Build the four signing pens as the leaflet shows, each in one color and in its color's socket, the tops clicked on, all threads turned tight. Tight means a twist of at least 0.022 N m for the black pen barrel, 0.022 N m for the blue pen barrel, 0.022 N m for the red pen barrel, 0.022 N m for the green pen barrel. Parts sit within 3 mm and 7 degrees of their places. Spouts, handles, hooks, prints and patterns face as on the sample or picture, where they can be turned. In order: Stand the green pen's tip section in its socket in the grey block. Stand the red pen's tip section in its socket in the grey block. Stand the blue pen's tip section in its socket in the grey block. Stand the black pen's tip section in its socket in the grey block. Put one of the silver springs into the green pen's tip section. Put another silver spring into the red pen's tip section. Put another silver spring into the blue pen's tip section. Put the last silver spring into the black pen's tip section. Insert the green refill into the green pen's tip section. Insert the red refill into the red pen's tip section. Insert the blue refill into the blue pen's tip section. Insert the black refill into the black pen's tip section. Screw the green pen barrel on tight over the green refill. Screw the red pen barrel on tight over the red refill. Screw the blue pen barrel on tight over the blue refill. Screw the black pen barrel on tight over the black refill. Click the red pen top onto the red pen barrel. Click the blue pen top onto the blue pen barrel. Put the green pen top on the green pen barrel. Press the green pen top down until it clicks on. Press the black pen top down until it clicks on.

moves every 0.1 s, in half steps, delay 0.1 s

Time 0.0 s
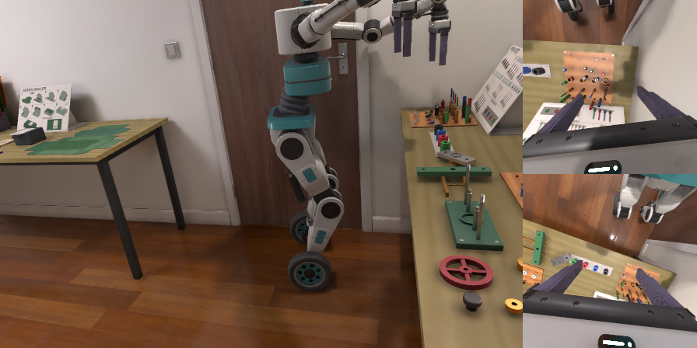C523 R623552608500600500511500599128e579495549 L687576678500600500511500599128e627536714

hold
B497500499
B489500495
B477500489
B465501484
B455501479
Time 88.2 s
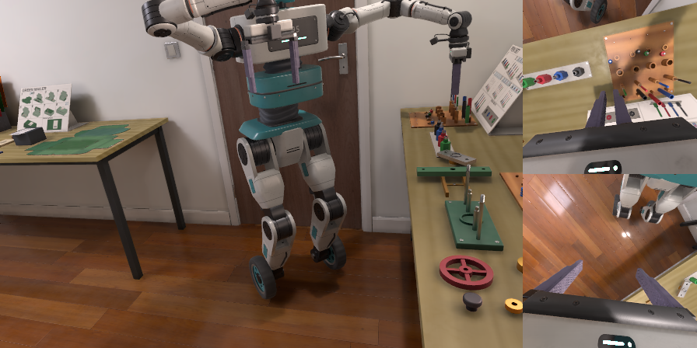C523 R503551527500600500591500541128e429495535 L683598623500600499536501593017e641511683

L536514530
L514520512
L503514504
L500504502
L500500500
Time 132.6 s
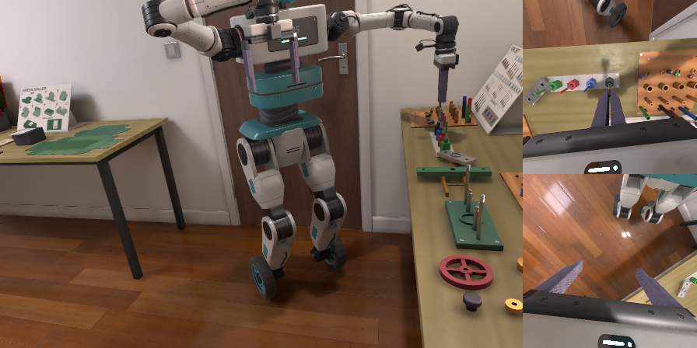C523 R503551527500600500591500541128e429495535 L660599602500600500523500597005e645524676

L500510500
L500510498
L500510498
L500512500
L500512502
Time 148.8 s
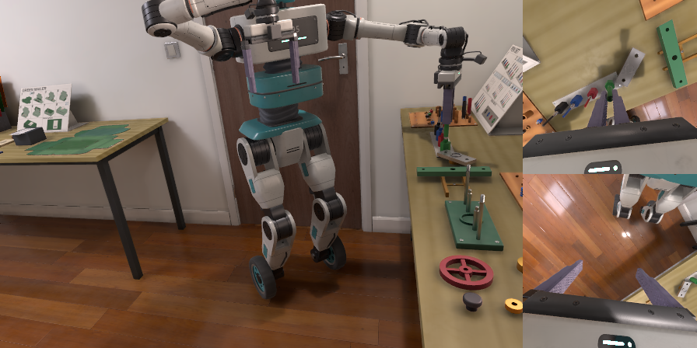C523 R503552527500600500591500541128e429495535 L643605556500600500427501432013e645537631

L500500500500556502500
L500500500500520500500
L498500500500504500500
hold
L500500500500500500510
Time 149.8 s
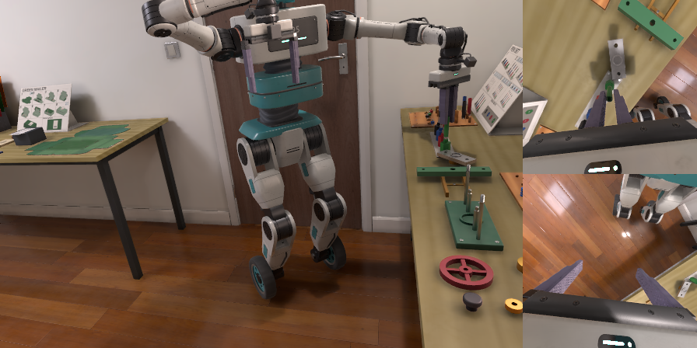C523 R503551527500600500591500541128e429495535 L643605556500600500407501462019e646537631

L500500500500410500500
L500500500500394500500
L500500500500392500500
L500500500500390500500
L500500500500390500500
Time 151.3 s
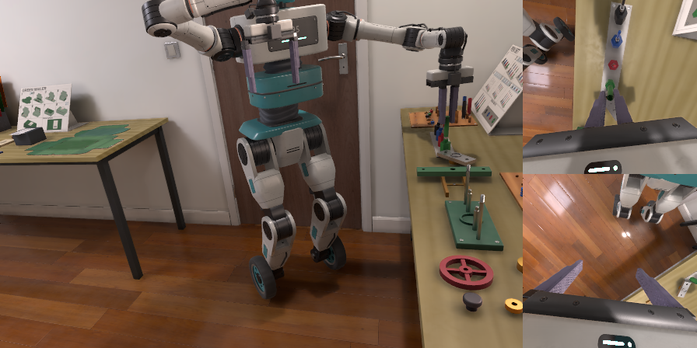C523 R503552527500600500591500541128e429495535 L643605556500600500600500508019e644542631

L498502500500390500500
L500500500500390500500
L502500500500392500500
L500500500500392500500
L500500500500390500500e498506500
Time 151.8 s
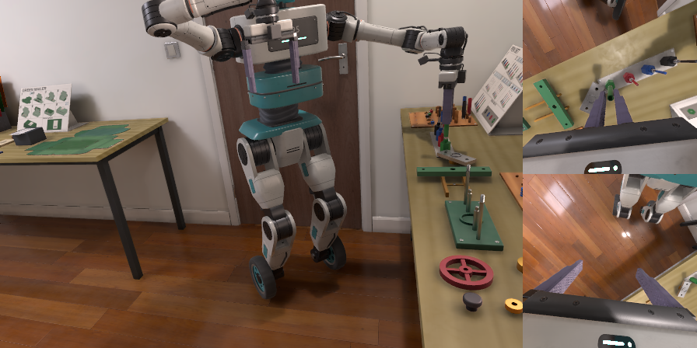C523 R503551527500600500591500541128e429495535 L643605556500600500535500594019e643545631

L500500500500390500500
L500500500500392500500
L500500500500392500500
L500500500500392498500e498506498
L500500500500402498500
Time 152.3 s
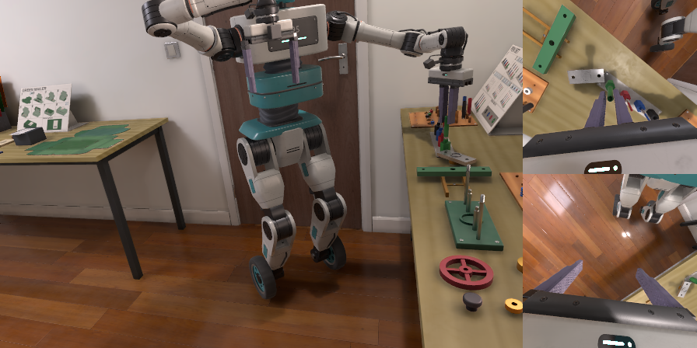C523 R503551527500600500591500541128e429495535 L643605556500600500438500578019e643547631

L500500500500440500500
hold
L500500500
hold
L500500500500500500491
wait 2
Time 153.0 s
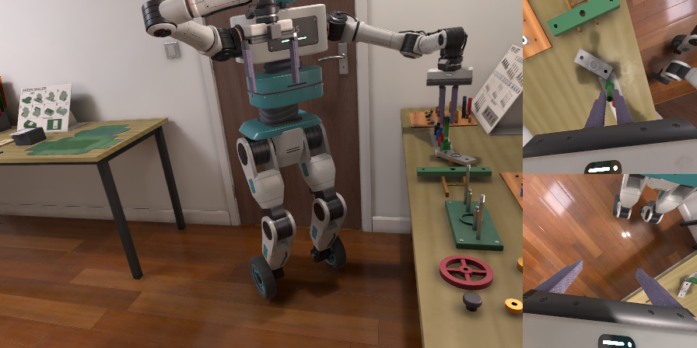C523 R503551527500600500591500541128e429495535 L643605556500600500414500551019e642548630

hold
hold
hold
L500500500500510500500
L500500500500550500500
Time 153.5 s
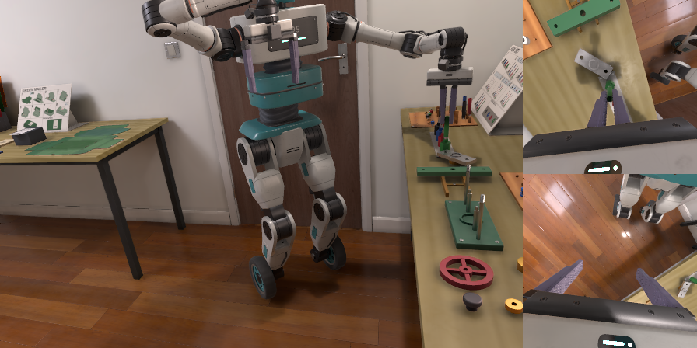C523 R503551527500600500591500541128e429495535 L643605556500600500414500552014e642548630

L500500500500590500500
L500500500500606500500
L500500500500608500500
L500500498500610500500e506482501
L500500498500610500500
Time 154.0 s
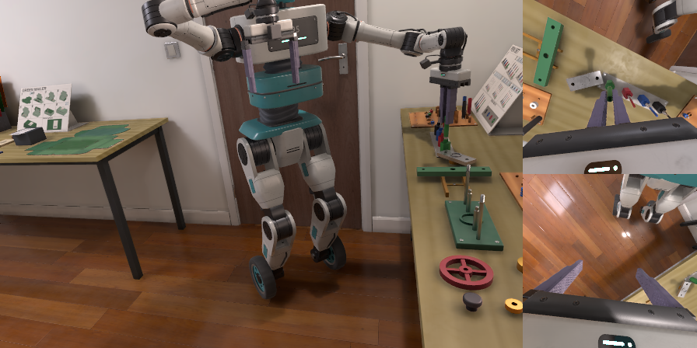C523 R503551527500600500591500541128e429495535 L643605556500600500483500599014e643546631

L502500498500608500500
L502500500498608500500
L502500500498610500500
L500500498500610500500
L500500498500608500500
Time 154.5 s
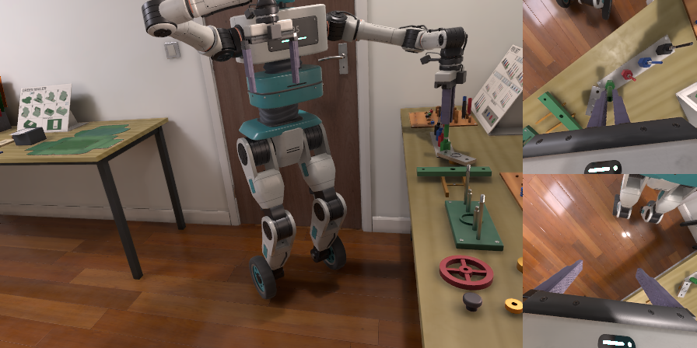C523 R503551527500600500591500541128e429495535 L643605556500600500576500565014e644543631

L500500498498608500500
L500500498498610500500
L500500498498610500500e504486501
L500500498500610500500
L500500500500608500500
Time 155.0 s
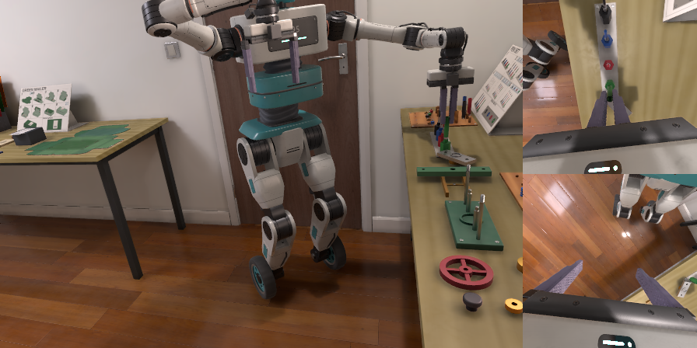C523 R503551527500600500591500541128e429495535 L643605556500600500595500468014e644541631

L500500500498608500500
L500500500498610500500
L500500500500610500500
L500500500500608500500
L500500500500608500500
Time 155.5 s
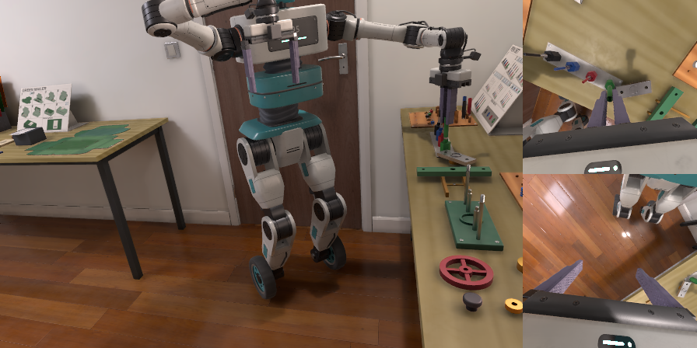C523 R503552527500600500591500541128e429495535 L643605556500600500511500401014e645540631

L500500500500610500500e502490502
L500500500500610500500
L500500500498608502500
L502500500498608502500
L500500498500600500500
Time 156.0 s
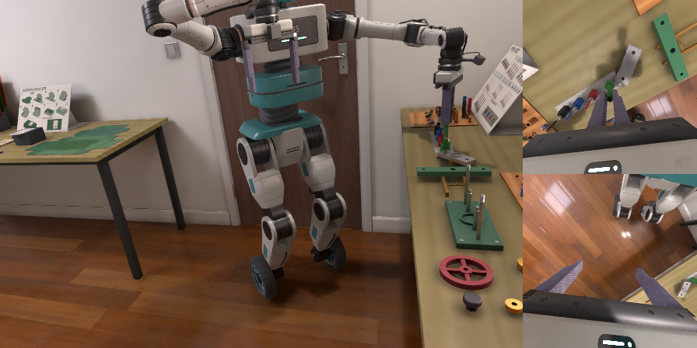C523 R503551527500600500591500541128e429495535 L643605556500600500420500439014e645538631

L500500498500560500500
hold
L500500500498502500500
hold
hold
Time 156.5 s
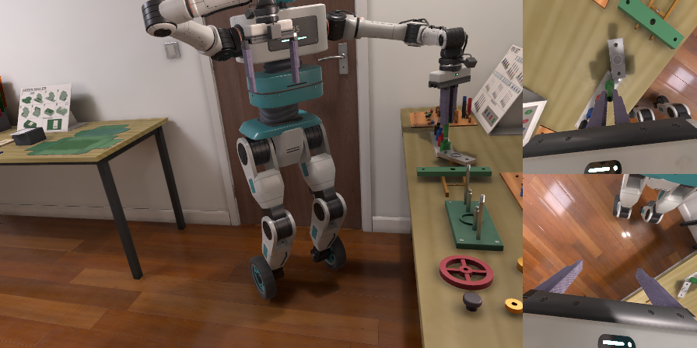C523 R503551527500600500591500541128e429495535 L643605556500600500407500463014e645538631

L500500498500500500510
L500500498500500500505
hold
hold
hold
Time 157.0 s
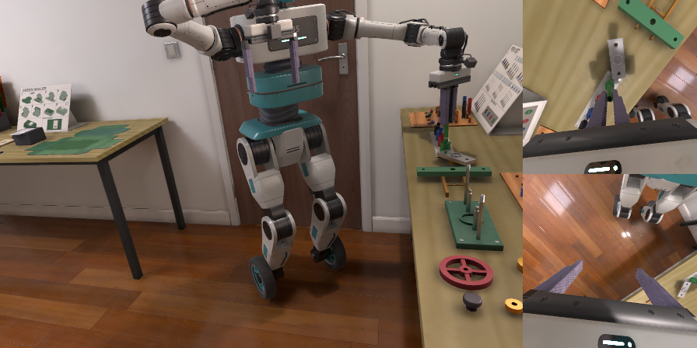C523 R503551527500600500591500541128e429495535 L643605556500600501407500463019e645538631

hold
L500500502500490500500
L500500502500450500500e502494502
L500500500500410500500
L500500500500394500500
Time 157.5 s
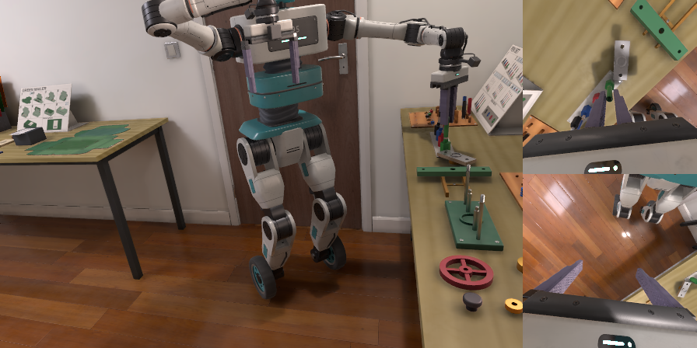C523 R503552527500600500591500541128e429495535 L643605556500600500426500433019e645537631

L500500500500390500500
L500500500500390498500
L500500500500392498500
L500500500500392500500
L500500500500390500500
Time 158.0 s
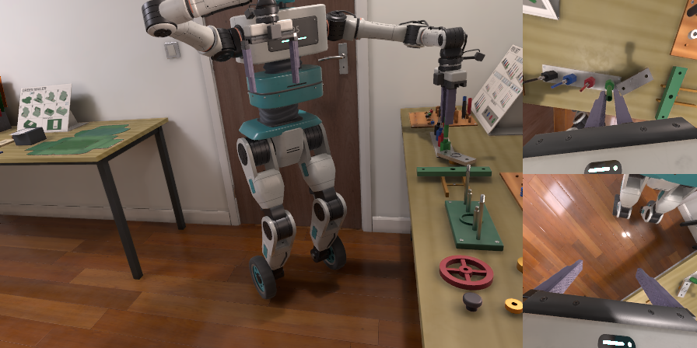C523 R503551527500600500591500541128e429495535 L643605556500600500510500400019e645539631

L500500500500390500500e500500498
L500500500500390500500
L500500500500390500500
L500500500500392500500
L500500500500392500500
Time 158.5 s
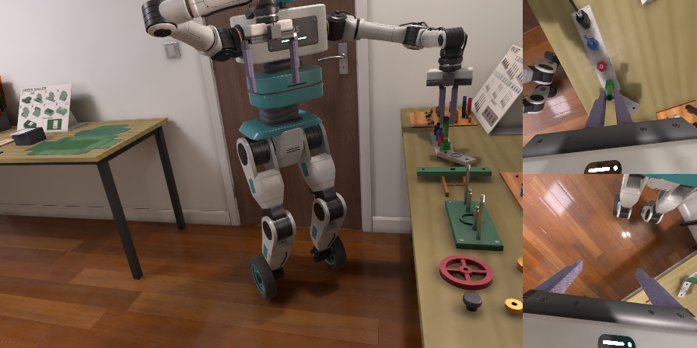C523 R503551527500600500591500541128e429495535 L643605556500600500594500467019e645541631

L500500500500390500500
L500500500500390500500e500502498
L500500500500392500500
L500500500500392500500
L498500500500390502500
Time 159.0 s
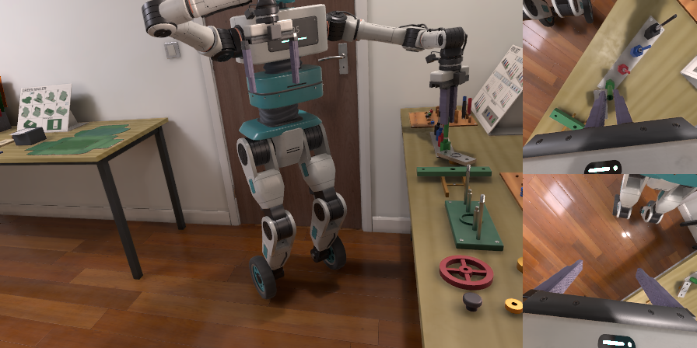C523 R503551527500600500591500541128e429495535 L643605556500600500577500564019e644543631

L500500500500390500500
L500500500500392500500
L500500500500392500500e498504498
L502500500500390500500
L500500500500390500500
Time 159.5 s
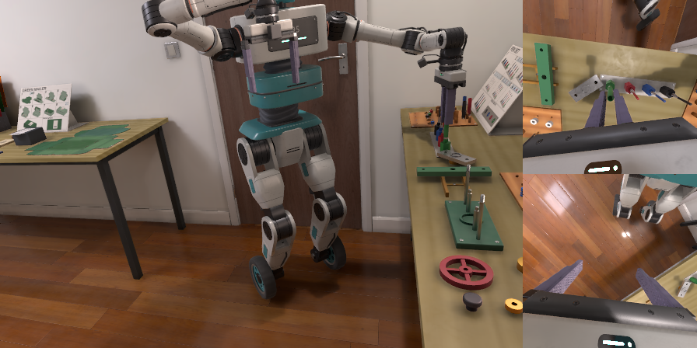C523 R503551527500600500591500541128e429495535 L643605556500600500484500599019e643545631

L498502500500390500500
L500500498500392500500
L500500500500402500500
L500500500500440500500e500500500
hold
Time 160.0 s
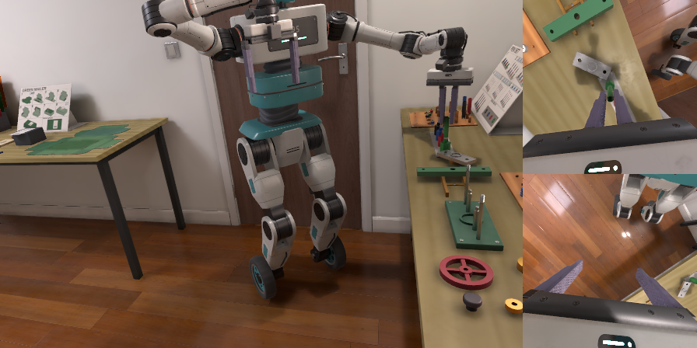C523 R503551527500600500591500541128e429495535 L643605556500600500414500551019e642548630

hold
L500500500500500500492
hold
hold
hold
L500500500500502500500
